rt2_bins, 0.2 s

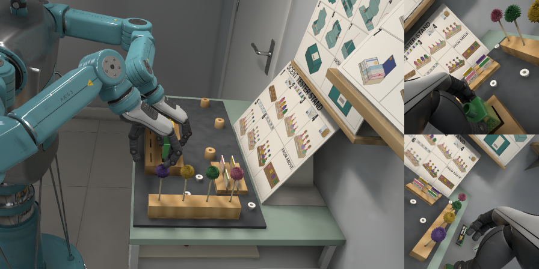R 421 -350 211, 0 1 -100, 99 -15 0, 50, tips 15 15 124, 24 79 125, 6 80 125. L 484 -111 99, 0 1 -100, -100 0 0, 35, tips 16 -21 124, 25 -71 126, 7 -71 125. Base. Camera 375 -1062 715, 17 84 -52, 98 -12 13

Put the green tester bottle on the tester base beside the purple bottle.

0 128 128 128 128 128 128 123 128 128 128 128 128 128 128 128 128 128 128 127 128 128 128 202 128 128 128 128 128 128 128 128 128 128 128 128
